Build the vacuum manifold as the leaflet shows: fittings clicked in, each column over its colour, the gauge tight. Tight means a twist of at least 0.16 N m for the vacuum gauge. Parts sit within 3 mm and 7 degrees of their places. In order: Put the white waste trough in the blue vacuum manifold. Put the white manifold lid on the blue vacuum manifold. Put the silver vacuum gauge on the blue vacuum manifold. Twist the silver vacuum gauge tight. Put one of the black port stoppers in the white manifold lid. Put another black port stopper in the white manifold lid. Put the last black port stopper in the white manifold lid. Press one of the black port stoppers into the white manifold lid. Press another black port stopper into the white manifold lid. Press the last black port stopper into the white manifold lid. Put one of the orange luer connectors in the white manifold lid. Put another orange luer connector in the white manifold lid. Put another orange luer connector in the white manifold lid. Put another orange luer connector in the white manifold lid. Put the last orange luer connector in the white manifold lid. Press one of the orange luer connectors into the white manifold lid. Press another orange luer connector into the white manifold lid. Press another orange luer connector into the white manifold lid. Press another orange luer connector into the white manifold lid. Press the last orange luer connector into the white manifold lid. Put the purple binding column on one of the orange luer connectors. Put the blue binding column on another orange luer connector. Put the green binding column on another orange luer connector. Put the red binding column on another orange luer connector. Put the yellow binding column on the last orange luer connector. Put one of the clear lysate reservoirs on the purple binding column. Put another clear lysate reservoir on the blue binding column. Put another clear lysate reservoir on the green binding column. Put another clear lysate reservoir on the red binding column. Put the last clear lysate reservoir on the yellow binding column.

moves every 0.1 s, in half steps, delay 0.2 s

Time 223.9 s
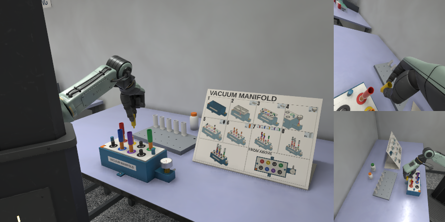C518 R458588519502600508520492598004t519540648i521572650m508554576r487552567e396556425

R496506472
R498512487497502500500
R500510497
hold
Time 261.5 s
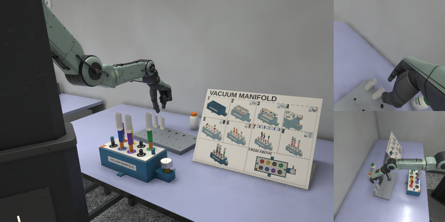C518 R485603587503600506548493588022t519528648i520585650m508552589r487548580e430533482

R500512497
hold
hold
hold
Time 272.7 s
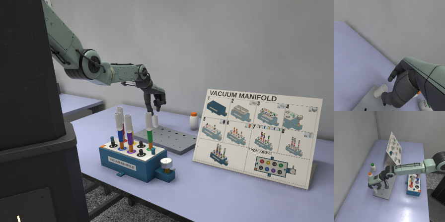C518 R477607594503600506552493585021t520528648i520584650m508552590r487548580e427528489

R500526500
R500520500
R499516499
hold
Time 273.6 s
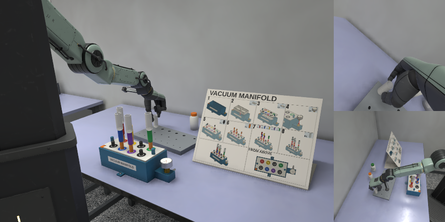C518 R477615594503600506552493585021t520528648i520584650m508552590r487548580e429525492

Rt500504500i500497500
Rt500508501i501493501
Rt500510501i501490501
Rt500503499i500496499m500500499r500500499
Rt500500499i500498500m500501500r499500500
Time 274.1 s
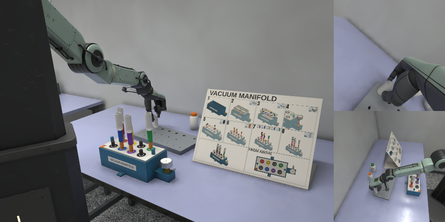C518 R477615594503600506552493585012t520535649i521578651m508552590r487548580e429525492

Rt500505499i501494499r500500499
Rt501512498i502487497m500500497r500500497
Rt501518495i502481494m500500496
Rt501518495i502482494r500500496
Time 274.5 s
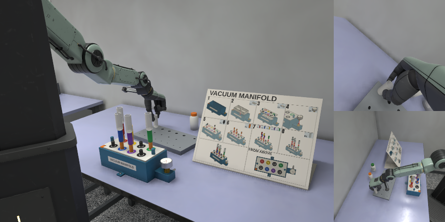C518 R477615594503600506552493585009t520536648i521575650m508553589r486548579e429525492

Rm500500496r500500497
Rm500500496r500500497
Rt502518495m500500496r500501497
Rm500500496r500501497
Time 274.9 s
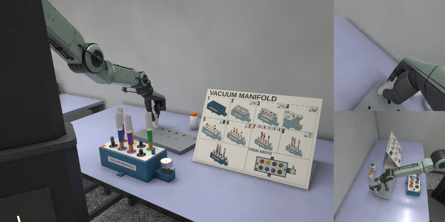C518 R477615594503600506552493585008t519537648i521574650m508553583r486548574e429525492

hold
R500496503m500500497r500501497
R500480503m500500497r500501497
R499462499
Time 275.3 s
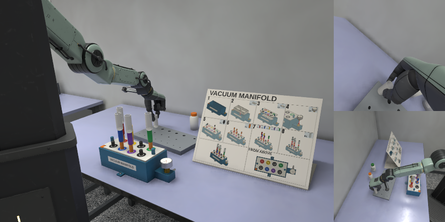C518 R477615594503600506552493585008t519537649i521574650m508553580r486549571e429525492

R497456486501498499500m500501497r500501498
R494458475500496500500
R493462469500494500500
R493462463500494500500
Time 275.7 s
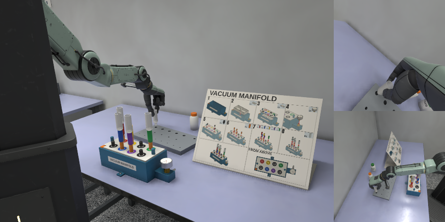C518 R477607593504600506552493585008t519537649i521574650m508554576r486551568e427530487

R489464451499492501500
R487464438499490501500
R485464428500488500500
R482462420500488500500
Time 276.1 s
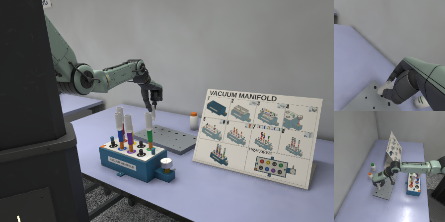C518 R475598583503600506547493588008t519537649i521574650m508554575r486551567e423539476

R479462411497486500500
R477462404497484500500
R479462400499484501500
R477462399497484503500
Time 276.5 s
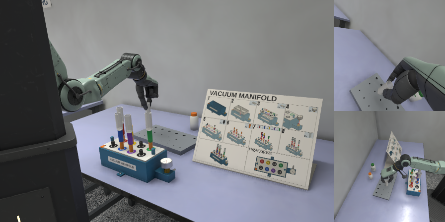C518 R470588563504600507536492593008t519537649i521574650m508554575r486551567e416549457

R477462399497484503500
R477464399499484501500
R479464400499484501500
R479466403496484502500
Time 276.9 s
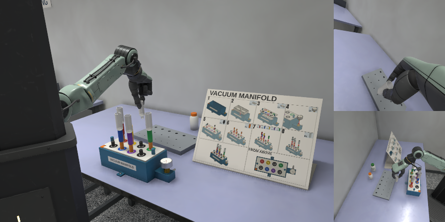C518 R464580540503600508525492596008t519537649i521574650m508554575r486551567e410554442

R479470406496486502500
R482476417499488501500
R485482428499488501500
R488490442497490503500
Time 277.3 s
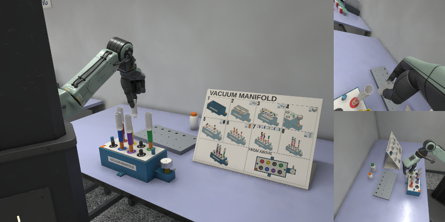C518 R460573522502600508516492598008t519537649i521574650m508554575r486551567e405555434

R490496458t503518495i503484495r500501500
R495506476
R500512492
hold
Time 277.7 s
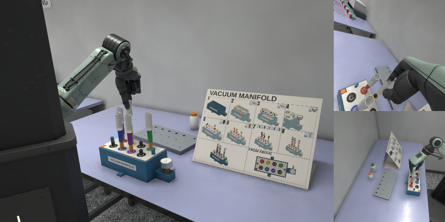C518 R458571510501600507510493599008t520537649i521575650m508554575r486552567e399556428

hold
R500500500
hold
R499502499499498499500
R501508499497498500500
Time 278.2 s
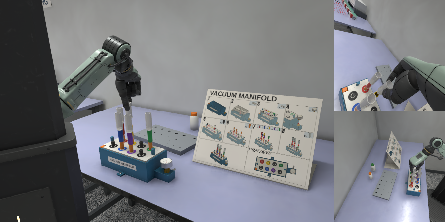C518 R458573510501600507510493599008t520537649i522575650m508554575r486552567e399556428

R501512499496500502500
R501512499
R500510500
R500508500
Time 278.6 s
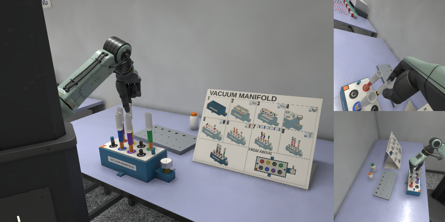C518 R458574510500600505510495599008t520537649i522575650m508554575r486552567e399556428

R500508500
R500510500
R500512500
R500510500
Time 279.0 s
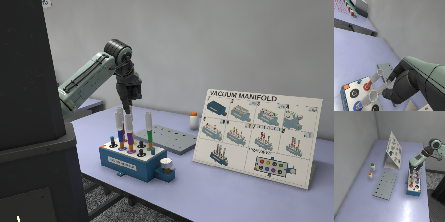C518 R458576510500600505510495599008t520537649i522575650m508554575r486552567e399556428

R500508500
R500508500
hold
hold
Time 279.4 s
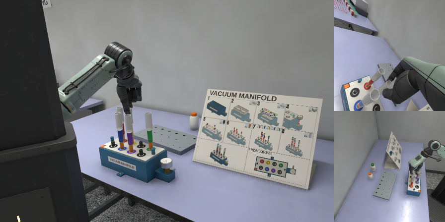C518 R458579510500600505510495599008t520537649i522575650m508554575r486552567e398556427

Rt503516495i502485495
R500502500t501507498i500493498
Rt499500500i500501500
Rt499499500
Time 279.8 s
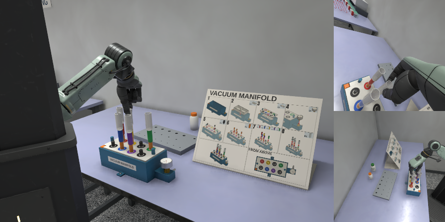C518 R458579510500600505510495599008t520537649i521575650m508554575r486552567e398556427

R499504501t500499500
Rt500499500i500500499
R500500500t500498500i500501500
Rt500495500i499506500m500499502r500499502
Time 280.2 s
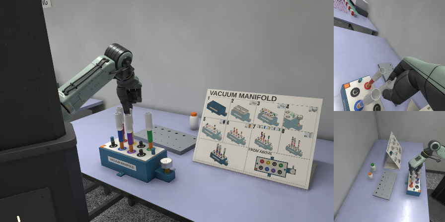C518 R458580510500600505510496599011t520535649i521577650m508554575r486552567e398556427

Rt500491500i498509500m500499507r500498506
Rt500491500i498509500r500499506
Rm500500507r500499507
Rt500498500m500500507r500499506
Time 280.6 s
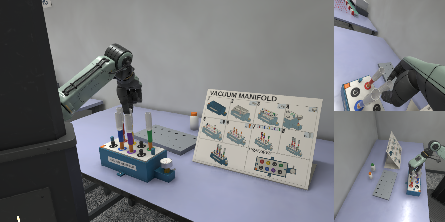C518 R458579510500600505510495599023t519527649i520585650m508553581r486550572e398556427

Rm500500506r500498505
Rm500499504
Rm500500502
Rr500500501
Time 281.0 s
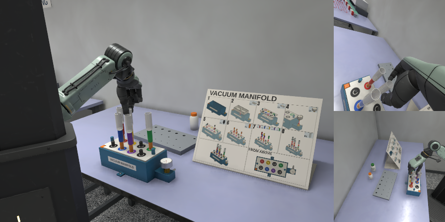C518 R458579510500600505510495599026t519525649i519588650m508552588r486548579e398556427

R500498500
hold
R500498500
R500498500
R500496500
R499486499
